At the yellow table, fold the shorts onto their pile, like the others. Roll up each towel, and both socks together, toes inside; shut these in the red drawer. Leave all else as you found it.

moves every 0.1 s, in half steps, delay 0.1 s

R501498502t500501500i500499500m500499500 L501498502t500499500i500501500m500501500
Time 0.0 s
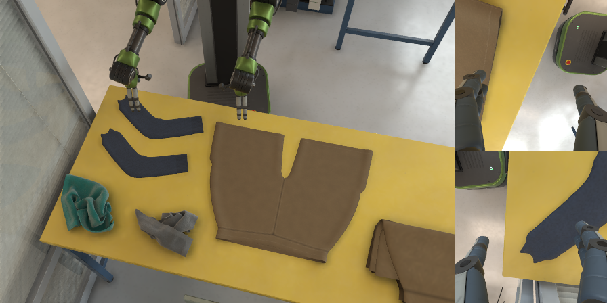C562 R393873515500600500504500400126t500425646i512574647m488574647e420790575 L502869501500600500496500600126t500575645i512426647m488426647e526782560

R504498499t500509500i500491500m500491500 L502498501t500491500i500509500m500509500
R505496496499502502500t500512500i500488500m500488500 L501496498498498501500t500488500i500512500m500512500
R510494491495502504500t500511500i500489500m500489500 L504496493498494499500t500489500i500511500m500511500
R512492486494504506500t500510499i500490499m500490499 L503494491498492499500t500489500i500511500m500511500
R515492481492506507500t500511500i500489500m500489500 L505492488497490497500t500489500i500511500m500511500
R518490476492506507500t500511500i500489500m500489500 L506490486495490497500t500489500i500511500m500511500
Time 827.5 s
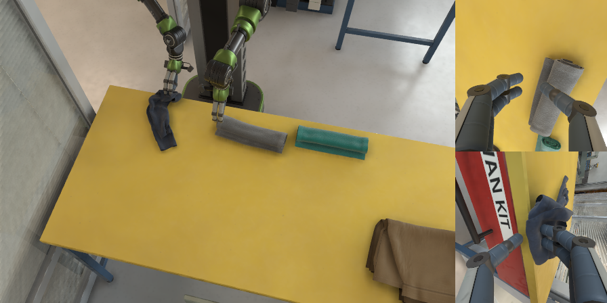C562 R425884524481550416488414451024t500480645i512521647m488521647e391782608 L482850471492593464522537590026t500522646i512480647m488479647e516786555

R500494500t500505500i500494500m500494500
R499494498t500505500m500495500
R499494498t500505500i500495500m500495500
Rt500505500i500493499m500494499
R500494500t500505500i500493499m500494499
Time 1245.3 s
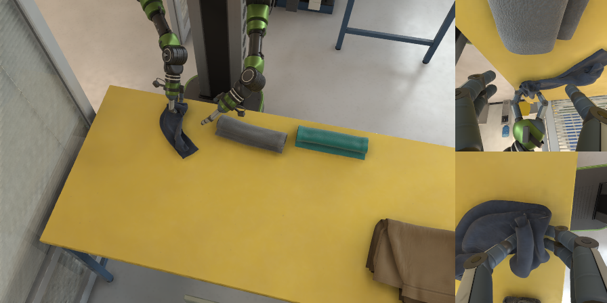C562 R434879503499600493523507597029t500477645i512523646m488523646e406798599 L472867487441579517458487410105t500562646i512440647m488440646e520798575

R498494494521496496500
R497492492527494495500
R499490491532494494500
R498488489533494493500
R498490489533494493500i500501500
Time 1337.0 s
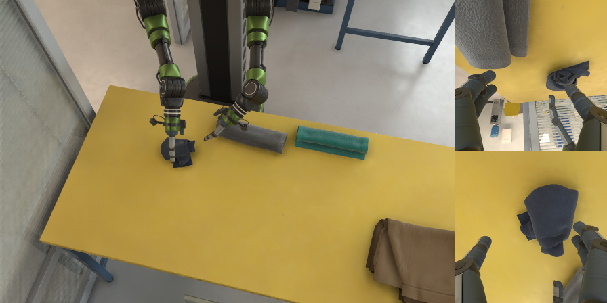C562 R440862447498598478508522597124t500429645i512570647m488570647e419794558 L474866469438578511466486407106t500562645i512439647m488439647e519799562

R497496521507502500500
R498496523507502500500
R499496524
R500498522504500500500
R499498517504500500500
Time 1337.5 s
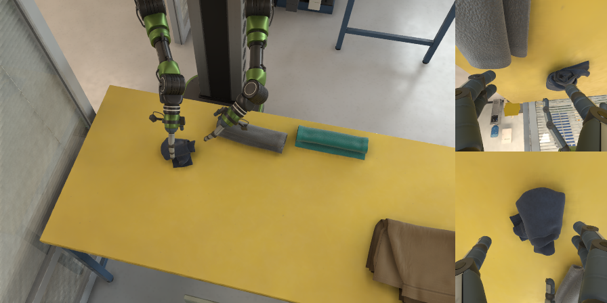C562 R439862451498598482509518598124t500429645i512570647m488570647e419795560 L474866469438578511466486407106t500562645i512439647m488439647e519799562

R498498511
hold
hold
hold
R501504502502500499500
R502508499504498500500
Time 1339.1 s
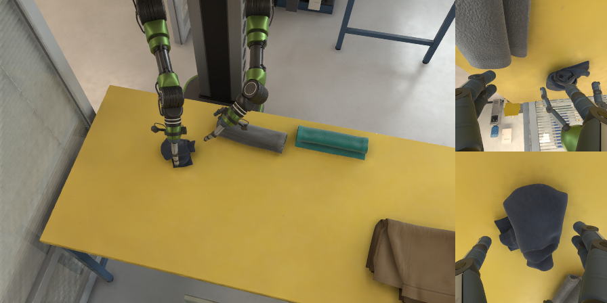C562 R440873450500600498503502600124t500429645i512570647m488570647e420791550 L474866469438578511466486407106t500562645i512439647m488439647e519799562

R502532499
R501528502503500501500
R499524503
R499516503
R499510503
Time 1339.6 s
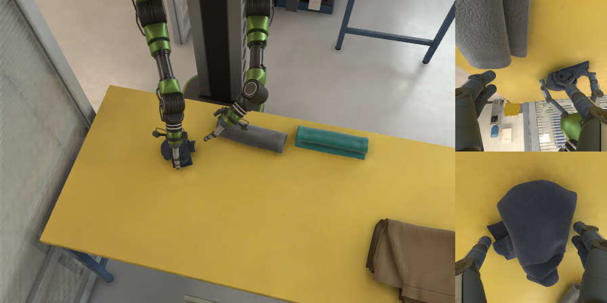C562 R441879450500600500502500600124t500429645i512570647m488570647e422789545 L474866469438578511466486407106t500562645i512439647m488439647e519799562

hold
hold
hold
Rt500505500i500496500m500496500
Rt500513500i500488500m500488500
Rt500513500i500488500m500488500
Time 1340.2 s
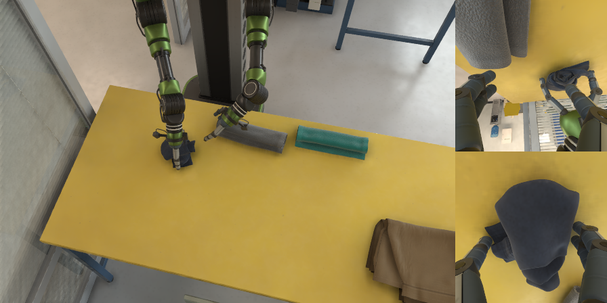C562 R441880450500600500502500600118t500432645i512568647m488568647e422788544 L474866469438578511466486407106t500562645i512439647m488439647e519799562

Rt500512500i500489500m500489500
Rt500512500i500489500m500489500
Rt500513500i500488500m500489500
Rt500513500i500488500m500489500
Rt500512500i500488500m500489500
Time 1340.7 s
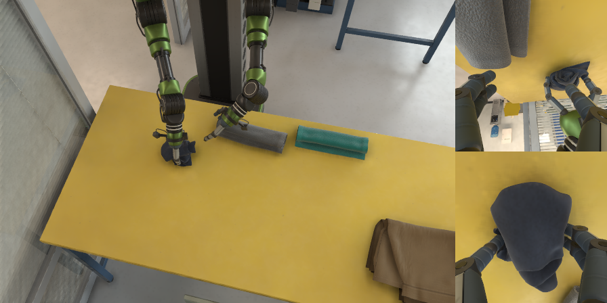C562 R441880450500600500502500600079t500453645i512549647m488549647e422788544 L474866469438578511466486407106t500562645i512439647m488439647e519799562

Rt500510500i500488500m500488500
Rt500505500i500490500m500489500
Rt500504500i500495500m500495500
Rt500501500i500499500m500499500
Rt500505499i500497499m500498499
Rt500507499i500496499m500496499
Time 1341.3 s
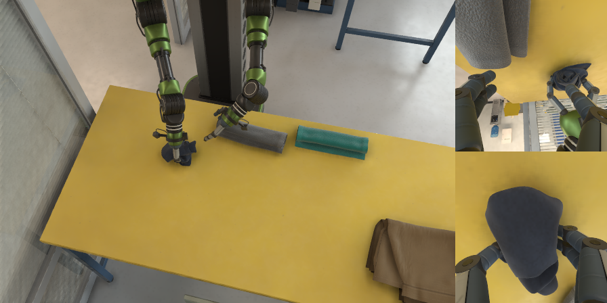C562 R441880450500600500502500600056t500463645i512536647m488537647e422788544 L474866469438578511466486407106t500562645i512439647m488439647e519799562

hold
Rt500505500i500496500m500496500
hold
Rm500497500
R501498502
R502498503
hold
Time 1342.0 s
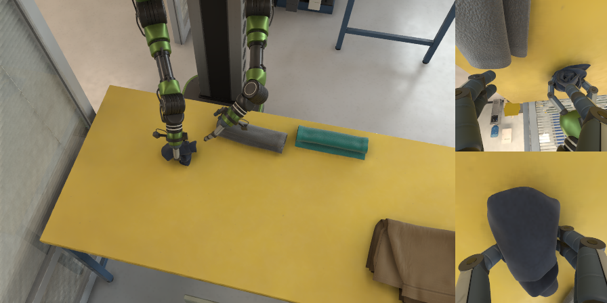C562 R441880450500600500502500600044t500470645i512531646m488532646e422788544 L474866469438578511466486407106t500562645i512439647m488439647e519799562

hold
Rt500500501
hold
R500500504
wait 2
R501498502
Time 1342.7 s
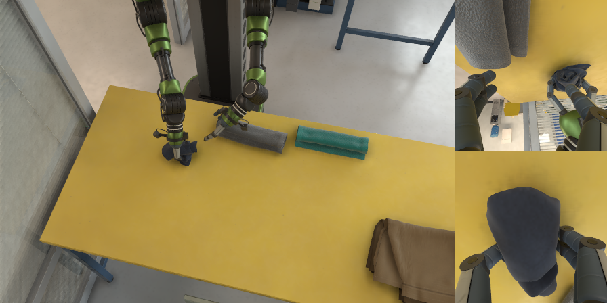C562 R441880451500600500502500600044t500470646i512531646m488532646e422788544 L474866469438578511466486407106t500562645i512439647m488439647e519799562

hold
R502498503
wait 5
R500500504
hold
hold
R501498502
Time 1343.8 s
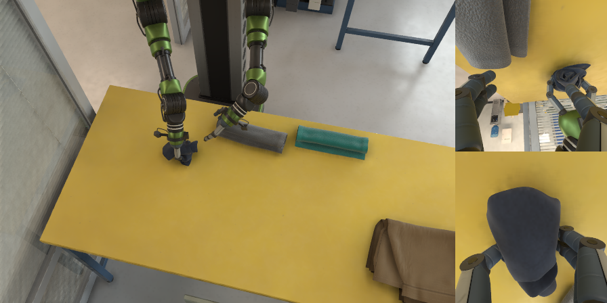C562 R442881451500600500502500600044t500470646i512531646m488532646e422789545 L474866469438578511466486407106t500562645i512439647m488439647e519799562

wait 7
Rt500503499i500497500m500497500
Rt500505499i500496500m500495500
Rt500506499i500496500
Rt500505499i500496500m500495500
Rt500505499i500496500m500496500
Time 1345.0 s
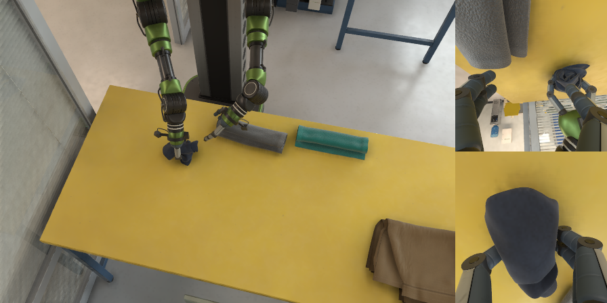C562 R442880451500600500502500600036t500474645i512527646m488528646e422789545 L474866469438578511466486407106t500562645i512439647m488439647e519799562

Rm500496499
Rt500504499i500497499m500496499
Ri500497500
Rt500503500m500497500
Ri500498500m500497500
Rt500502500i500498500m500497500
Rt500503500i500497500m500496500
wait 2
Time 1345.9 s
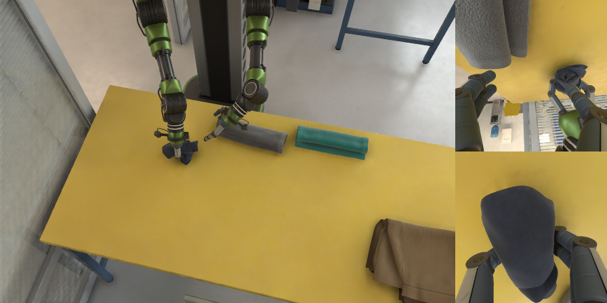C562 R442880451500600500502500600023t500481644i512520646m488522646e422789545 L474866469438578511466486407106t500562645i512439647m488439647e519799562

hold
Rt500501500
Rm500499500
Rt500500501
Ri500501500
hold
Ri500500501
Ri500499500
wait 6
Rt500504499i500497500m500497500
Rt500505498i500496499m500495499
Rt500505498
Rt500504498i500497499m500495499
R499496503
R499494503
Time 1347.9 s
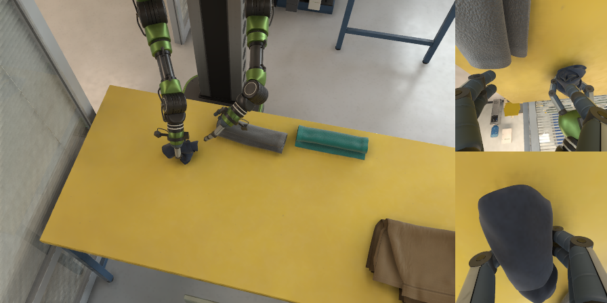C562 R442880451500600500502500600016t500484644i512517646m488518646e422789545 L474866469438578511466486407106t500562645i512439647m488439647e519799562

R499488503
R499482503
R498476504
R499472506t500502500
R499468506
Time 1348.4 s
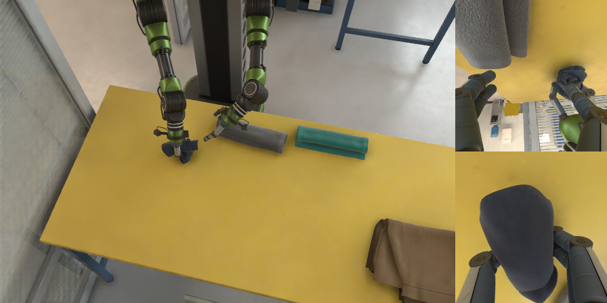C562 R442878451500600500502500600014t500485644i512516645m488517646e422789546 L474866469438578511466486407106t500562645i512439647m488439647e519799562

R499468506498502501500t500502500i500498500
R500468507
R500468507t500502500i500498500m500498500
R498468508497502499500
R499470510497504499500
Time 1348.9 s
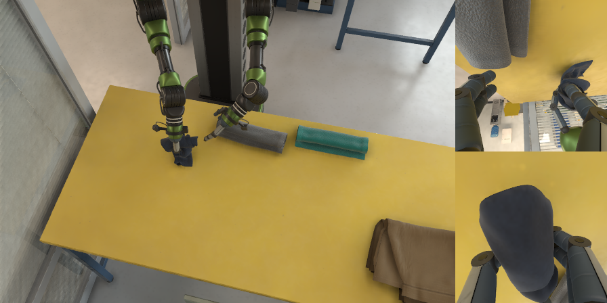C562 R441871452500600499503501600010t500487644i512514645m488515646e421792551 L474866469438578511466486407106t500562645i512439647m488439647e519799562

R499470513
R499470513498504501500t500499500
R498472515498506501500t500499501i500500501m500500501
R497472518497506499500t500498501i500501501m500501500
R497470518497508499500
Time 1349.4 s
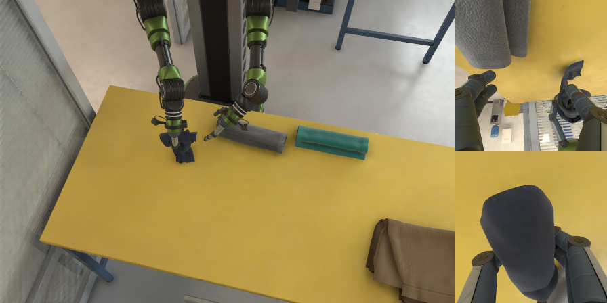C562 R441865454500600498507502600011t500487644i512514646m488515646e420793555 L474866469438578511466486407106t500562645i512439647m488439647e519799562

R497472521496508500500
R498472520496508500500
R497476518
R496480517497506499500
R499484513
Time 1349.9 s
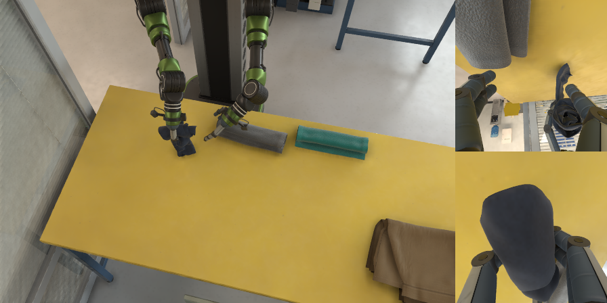C562 R441859458500600495512505599013t500486645i512515646m488516646e419795561 L474866469438578511466486407106t500562645i512439647m488439647e519799562

R498490511
hold
hold
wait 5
R501494502t500501500i500499500m500499500
R501490502t500503499i500498499m500497499
